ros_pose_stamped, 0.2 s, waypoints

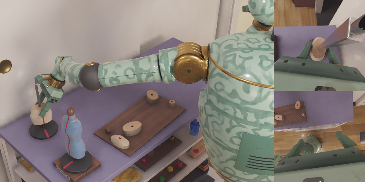R 411 19 323, 21 32 -92, 84 -54 0, 110. L 211 802 110, -32 48 -82, 83 55 0, 52. Base. Camera -1026 291 1173, 79 8 -60, 10 -99 0
right_pose: {position: {x: 0.4112, y: 0.0188, z: 0.3234}, orientation: {x: -0.860, y: -0.470, z: -0.175, w: 0.093}}
right_gripper: {position: 0.1100}
left_pose: {position: {x: 0.2105, y: 0.8018, z: 0.1098}, orientation: {x: -0.450, y: -0.840, z: -0.143, w: 0.268}}
left_gripper: {position: 0.0523}
base: {forward: 0.0000, left: 0.0000, turn_left: 0.000}

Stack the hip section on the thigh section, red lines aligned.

right_pose: {position: {x: 0.4115, y: 0.0185, z: 0.3232}, orientation: {x: -0.863, y: -0.465, z: -0.174, w: 0.092}}
left_pose: {position: {x: 0.2118, y: 0.8006, z: 0.1084}, orientation: {x: -0.453, y: -0.839, z: -0.143, w: 0.265}}
left_gripper: {position: 0.0430}
base: {forward: 0.0000, left: 0.0002, turn_left: -0.001}
